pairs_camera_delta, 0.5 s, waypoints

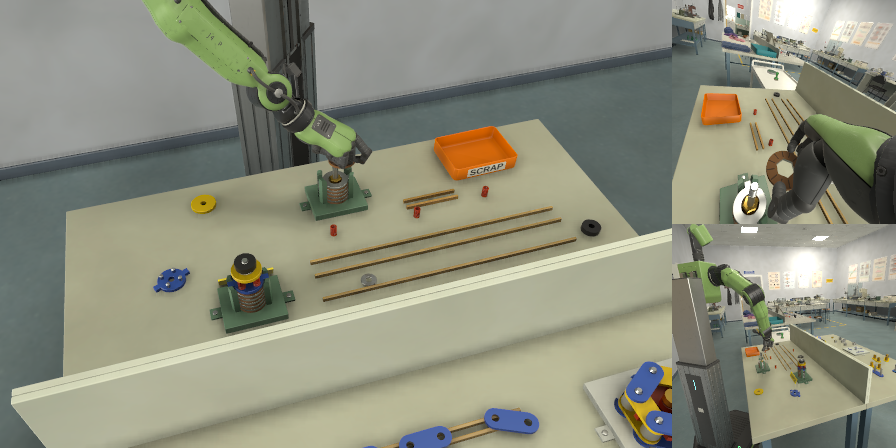R 13 -129 1229, 15 46 87, 92 27 -30, 31, tips 16 16 108, 16 78 108, 6 45 64, -10 42 57. Base. Camera 1749, -1 -69 -72

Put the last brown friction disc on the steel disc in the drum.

position x=-30 y=-9 z=+12 rotation rx=+2.5 ry=-2.6 rz=-1.0 grip=-15 thumb thumb_x=+0 thumb_y=+4 thumb_z=-1 index index_x=+0 index_y=-3 index_z=-1 middle middle_x=+0 middle_y=+0 middle_z=+0 ring ring_x=+0 ring_y=+0 ring_z=+0 | base forward=+0 left=+0 turn_left=+0.0
